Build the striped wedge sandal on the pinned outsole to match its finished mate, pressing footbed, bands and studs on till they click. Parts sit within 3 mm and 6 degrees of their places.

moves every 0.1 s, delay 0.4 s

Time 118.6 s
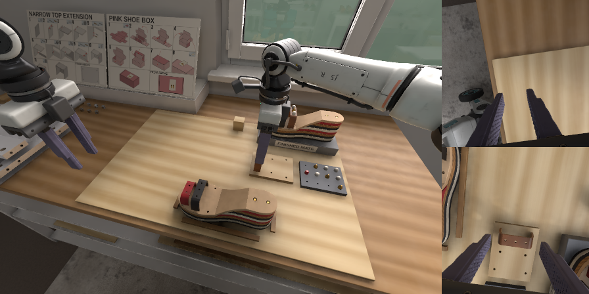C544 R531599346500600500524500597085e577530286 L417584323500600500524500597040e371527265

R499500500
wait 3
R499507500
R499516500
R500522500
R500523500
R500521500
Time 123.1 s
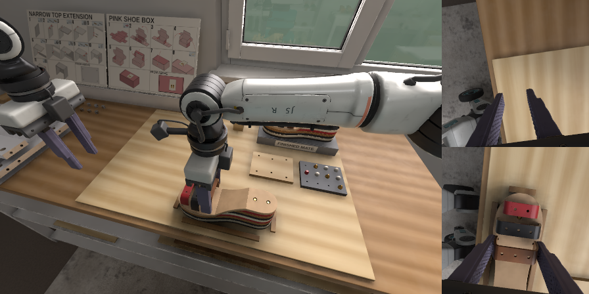C544 R495602309500600500524500597071e567526288 L417584323500600500524500597040e371526265

hold
R500509500
R500516500
R500515500
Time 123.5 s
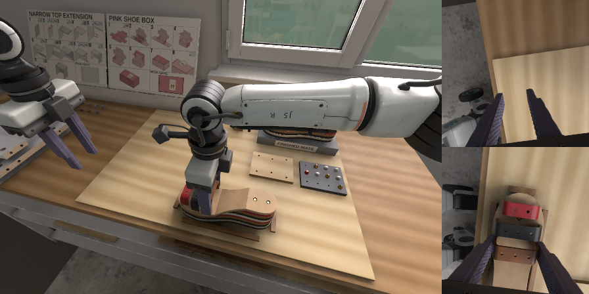C544 R495604309500600500524500597071e566527288 L417584323500600500524500597040e371527265

R500515500
hold
hold
R500517500
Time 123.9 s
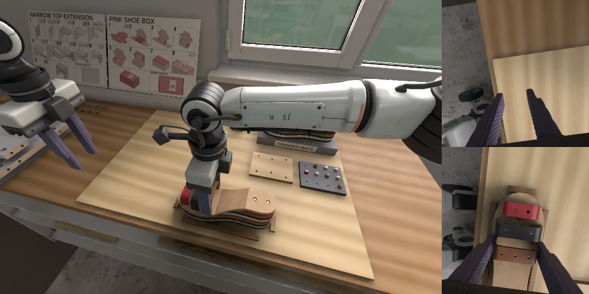C544 R495605309500600500524500597071e566528288 L417584323500600500524500597040e371527266

R500519500
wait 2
R500515500
R500511500
R500506500
R500502500500500500510
R500501500500500500509
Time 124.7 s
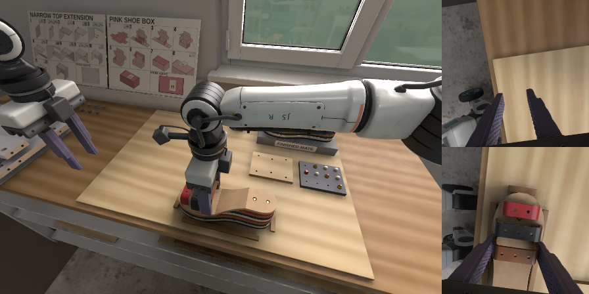C544 R495605309500600500524500597071e566528289 L417584323500600500524500597040e371527266

hold
hold
R500498500
R500489500
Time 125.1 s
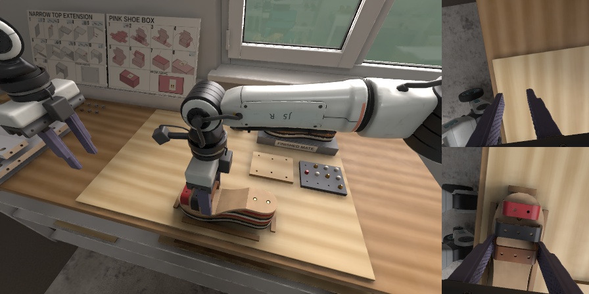C544 R495605309500600500524500597071e566528288 L417584323500600500524500597040e371527265

R500479500
R500475500
R502475501500501500495
R512480504500507500500
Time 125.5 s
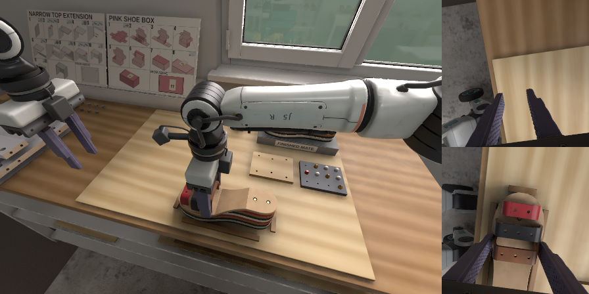C544 R495605309500600500524500597080e566528288 L417584323500600500524500597040e371526265

R522487507500513500495
R529493509500516500500
R532497510500518500495
R533500510499519500500
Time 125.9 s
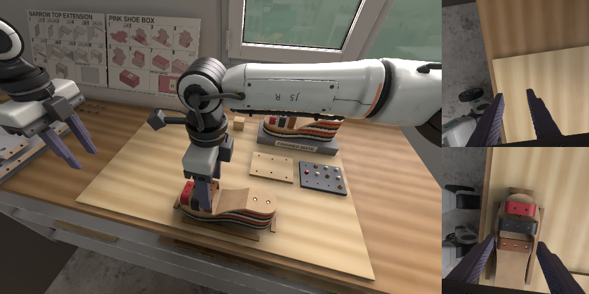C544 R495595309500600500524500597075e567523287 L417584323500600500524500597040e371526265

R533502510499518500494e522496493
R533502510500518499500e522496492
R533502510500519499495
R532503510500519500500
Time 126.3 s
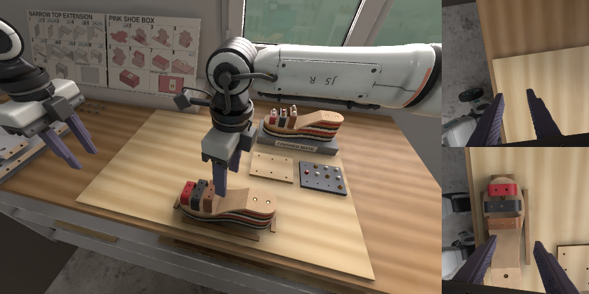C544 R507591312500600501546500589065e577520285 L417584323500600500524500597040e371527265

R532503511500518500495
R531503510500517499500
R530503509500517499495
R531503510500518500500
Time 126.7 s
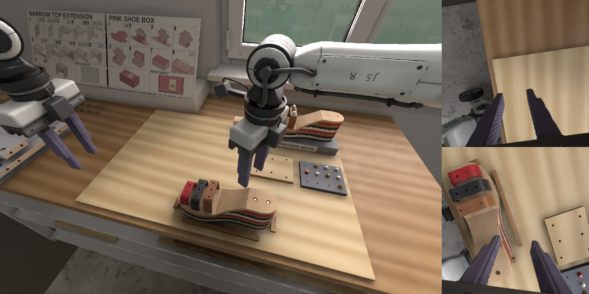C544 R521591317500600500569500572054e587519282 L417584323500600500524500597040e371526265

R532504511500518500494
R533505510500518500500
R532505510500518500495
R532505510500518500500
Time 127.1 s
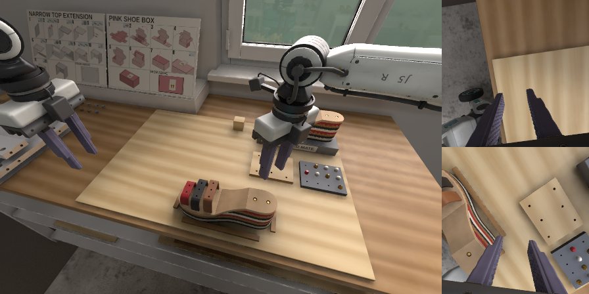C544 R534593321500600500586500552044e596520278 L417584323500600500524500597040e371526265

R532506511500519499495
R533507511500519499500
R533509510500518500494
R533512510500518500500
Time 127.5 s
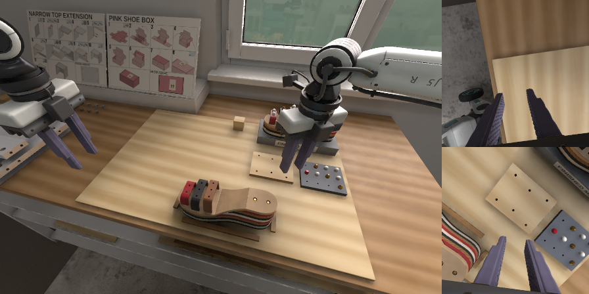C544 R547594325500600500596500529033e603522274 L417584323500600500524500597040e371526265

R531514510500518499500
R524517508501514499500
R516518505501509500500e503506499
R508512502500504500500e501501499
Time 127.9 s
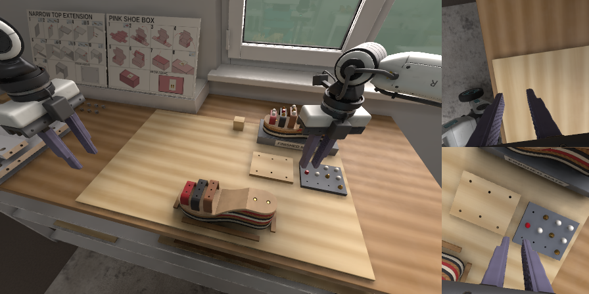C544 R561597330500600500600500501022e608524270 L417584323500600500524500597040e371526265

R502503501500501500497e499499501
R499499500500500500497
hold
R500500500
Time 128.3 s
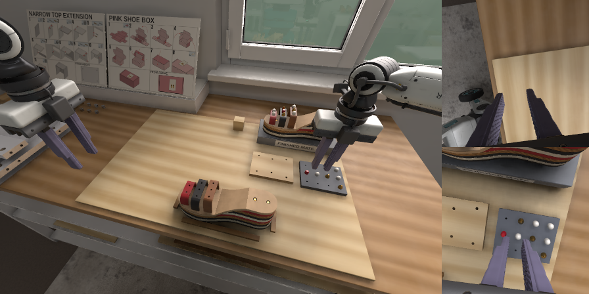C544 R573605334500600500597500477022e610527269 L417584323500600500524500597040e371526265

hold
hold
hold
R500508500
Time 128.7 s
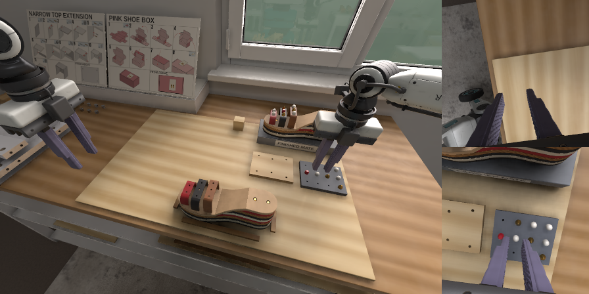C544 R574605334500600500597500476022e610527269 L417584323500600500524500597040e371526265

R500516500
R500519500
R500515501
R501509500
hold
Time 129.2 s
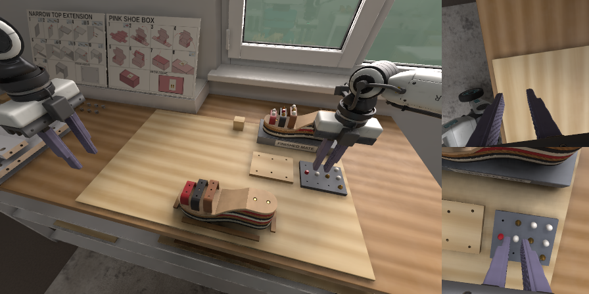C544 R574607334500600500597500476019e610527269 L417584323500600500524500597040e371526265

R500500500
R500500500501500500481
hold
R500500500500500500500
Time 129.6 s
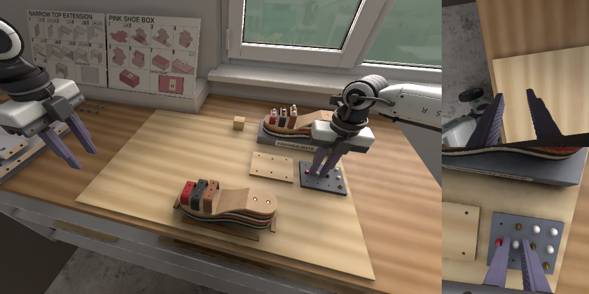C544 R574613334500600499597500476019e610530270 L417584323500600500524500597040e371526265

hold
hold
hold
R500499500
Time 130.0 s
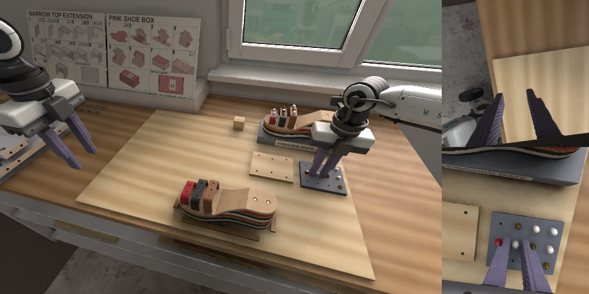C544 R574613334500600500597500476019e610530269 L417584323500600500524500597040e371526265

R500493500
R499484500
R495474499
R489468498
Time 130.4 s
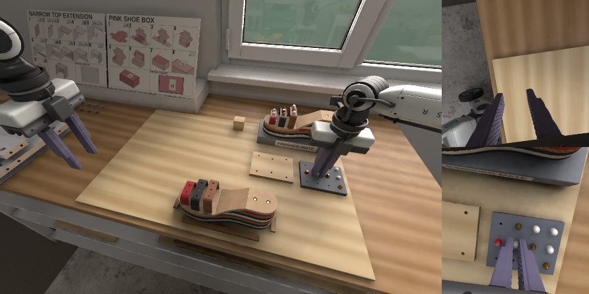C544 R574613334500600500597500476009e610530270 L417584323500600500524500597040e371526265

R475469495
R462474492
R455482491
R451490490
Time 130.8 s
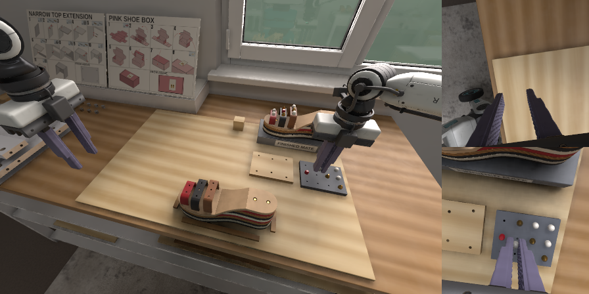C544 R573605334500600500597500476009e610528269 L417584323500600500524500597040e371526265

R449495490
R449496490
R450496490e473494514
R450497490e469492514
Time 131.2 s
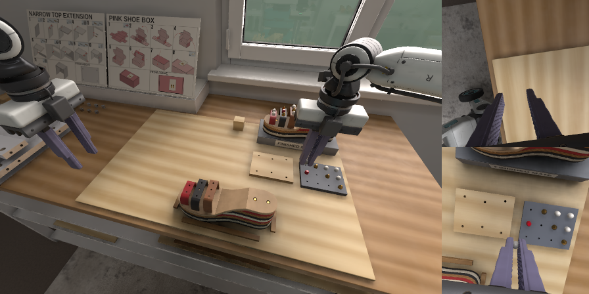C544 R559595331500600500597500476009e605522272 L417584323500600500524500597040e371526265

R449497489
R449496490
R450496490
R450496490
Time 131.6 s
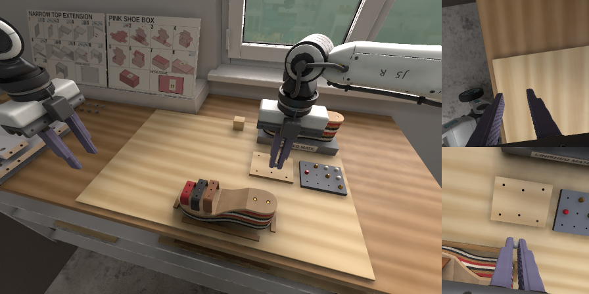C544 R534593326500600500597500476009e594520278 L417584323500600500524500597040e371526265

R449496490
R449497490
R450500490
R452503490
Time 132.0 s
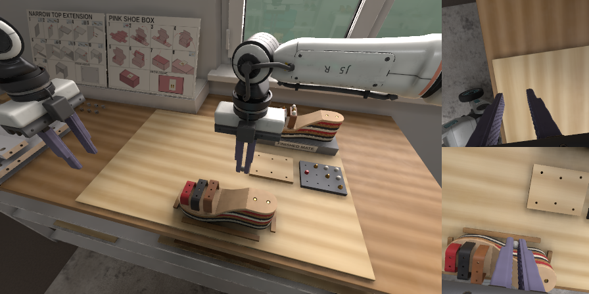C544 R515592322500600500597500476009e579517284 L417584323500600500524500597040e371526265

R461512492
R474518495
R487514498
R496506499
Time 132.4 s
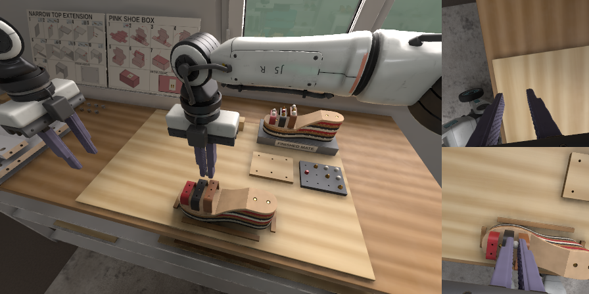C544 R493591317500600500597500476009e561517286 L417584323500600500524500597040e371526265

R500502500
hold
hold
hold
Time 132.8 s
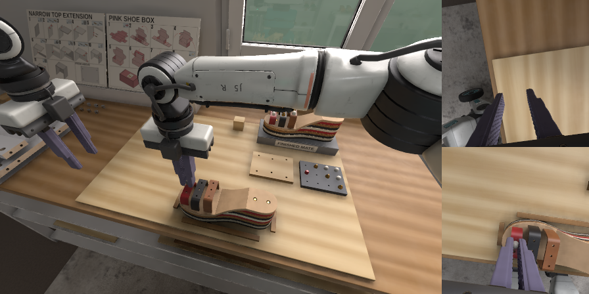C545 R480596315500600500597500476009e549521286 L417584323500600500524500597040e371526265

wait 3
R501501501
R501503501
R501505500
R500505500
R500503500
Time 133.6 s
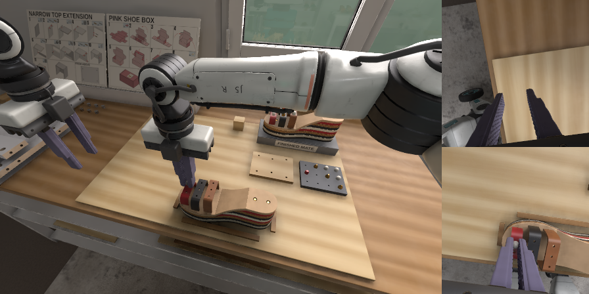C544 R480597315500600500597500476009e550521287 L417584323500600500524500597040e371526265

hold
hold
R500508500
R499514500
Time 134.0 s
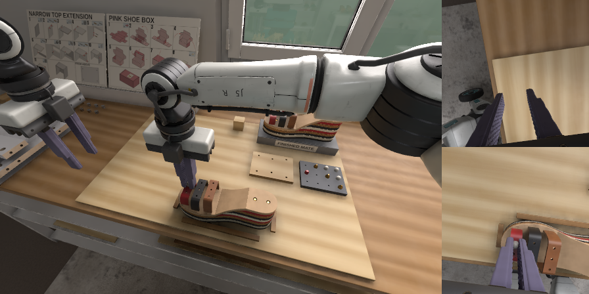C544 R481598315500600500597500476009e550522287 L417584323500600500524500597040e371526265

R500515499
hold
R500514500
hold
R500513500
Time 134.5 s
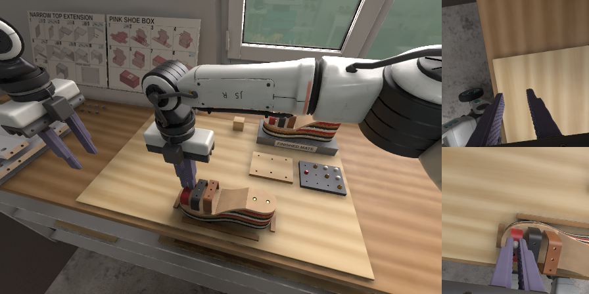C544 R480599315500600501597501476009e550523287 L417584323500600500524500597040e371527266

R500507500
R500502500499500499510
R500501500500500500506
R500501500500500500500
hold
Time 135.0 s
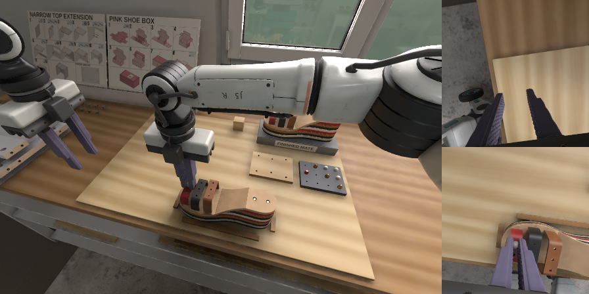C544 R480599315500600500597500476009e550523287 L417584323500600500524500597040e371527266

hold
hold
R499499500
R499492500
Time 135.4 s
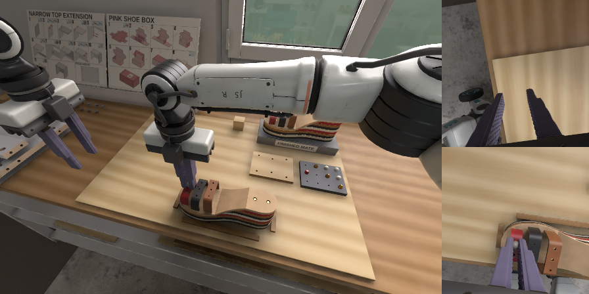C544 R481599315500600500597500476014e550522287 L417584323500600500524500597040e371526265

R502485500
R515483503
R529485507
R541491511
R549498512500500500503
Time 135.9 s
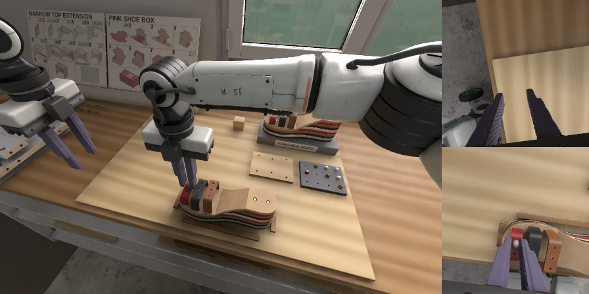C545 R480597315500600500597500476015e549522287 L417584323500600500524500597040e371526265

R553502513
R553503513
R552505512
R552506512
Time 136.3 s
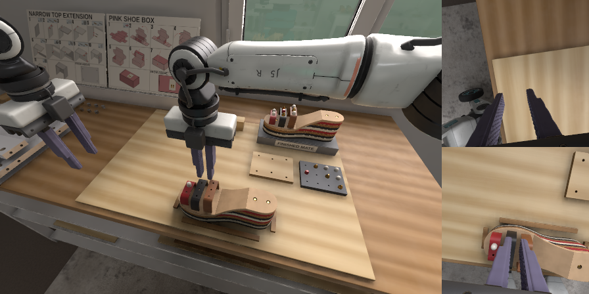C544 R494592318500600500597500476015e560518287 L417584323500600500524500597040e371526265

R552507513
R552507513
R552507512
R552507512
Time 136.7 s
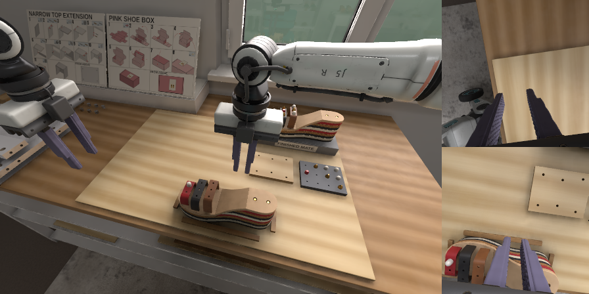C544 R517593324500600500597500476018e579519284 L417584323500600500524500597040e371526265

R552508513
R552508513
R552509513
R552509513500500500503e517503488
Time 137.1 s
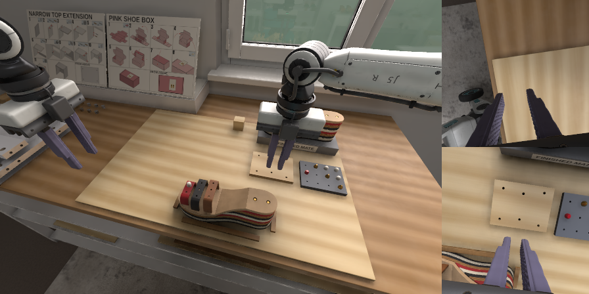C544 R540596329500600500597500476018e593521279 L417584323500600500524500597040e371526265

R551510512e514504490 Le500498500
R548509512
R539511509
R527510506
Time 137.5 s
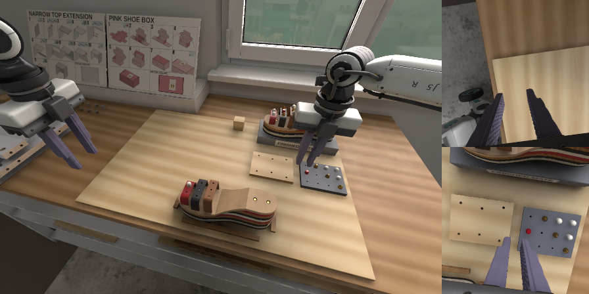C544 R563600335500600500597500476018e604525274 L417584323500600500524500597040e371526265

R513506503
hold
hold
hold
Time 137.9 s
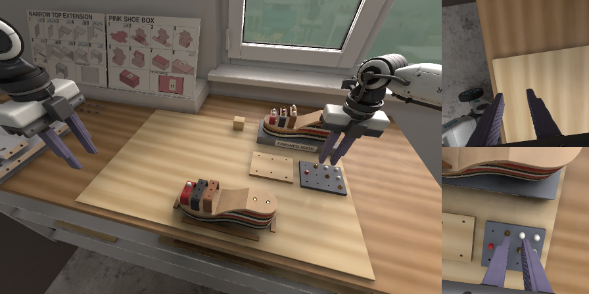C544 R581605339499600500597501476021e609527270 L417584323500600500524500597040e371526265

R500508501
R500516501
R500518500
R500514500
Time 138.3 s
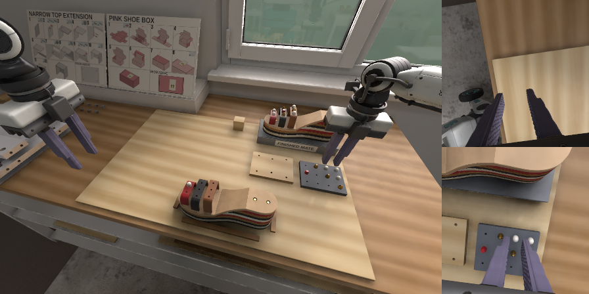C544 R583606340500600500597500476021e609528270 L417584323500600500524500597040e371526265

R499509500
hold
hold
R500499500500500500479
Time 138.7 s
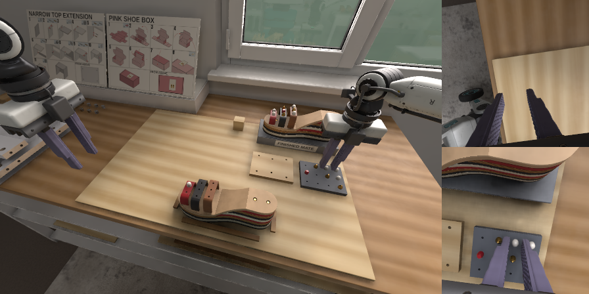C545 R583612340500600500597500476021e609531270 L417584323500600500524500597040e371526265

hold
hold
R500500500
R500499500
R500493500
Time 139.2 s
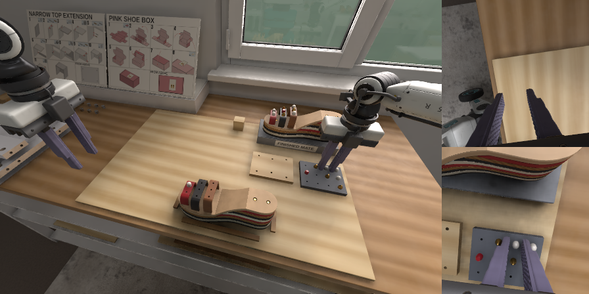C544 R583613340500600500597500476021e609532271 L417584323500600500524500597040e371526265

R499485500
R494474498
R487467496
R474466492
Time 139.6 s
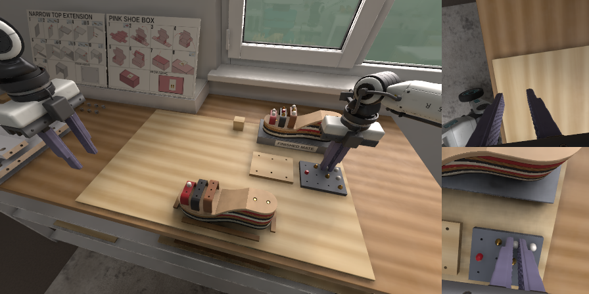C544 R583613340500600500597500476009e609532271 L417584323500600500524500597040e371526265

R461471489
R453478487
R450484486
R449489485e482487510
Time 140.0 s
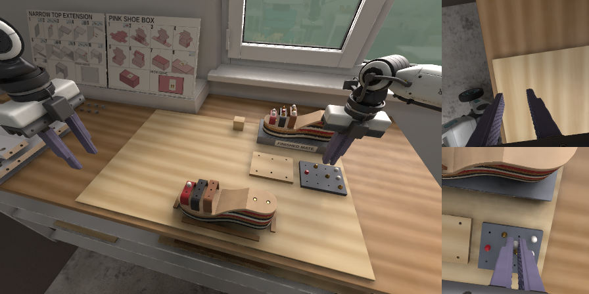C544 R581603339500600500597500476009e609527270 L417584323500600500524500597040e371526265

R448492485e480489511
R448494485
R449496486
R456498488
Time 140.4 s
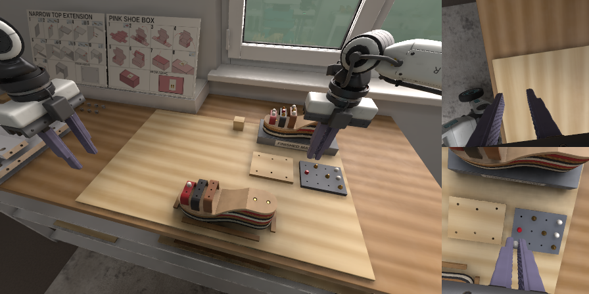C544 R562592334500600500597500476009e605521272 L417584323500600500524500597040e371526265

R462499489
R461499489
R456499488
R451500486
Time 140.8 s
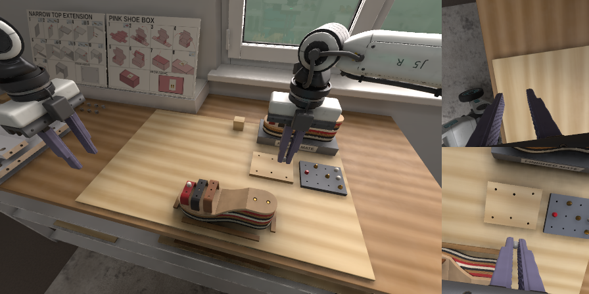C544 R539589327500600500597500476009e595517277 L417584323500600500524500597040e371526265

R449501486
R448502485
R448502485
R448504485
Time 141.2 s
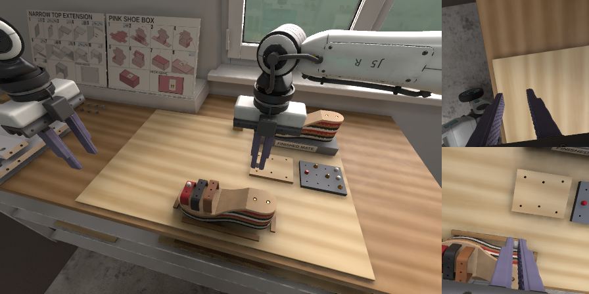C544 R521589322500600500597500476009e584516282 L417584323500600500524500597040e371526265

R449507486
R458512488
R469515491
R483513496
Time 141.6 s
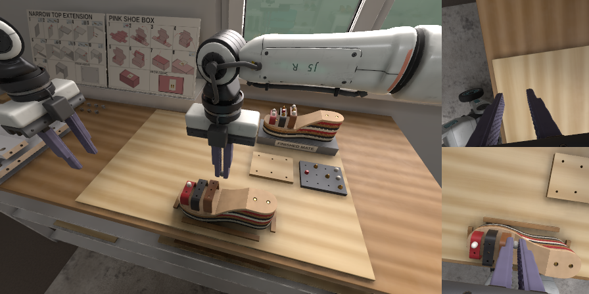C544 R499590316500600500597500476009e567516286 L417584323500600500524500597040e371526265

R494508499
R500504500
hold
hold
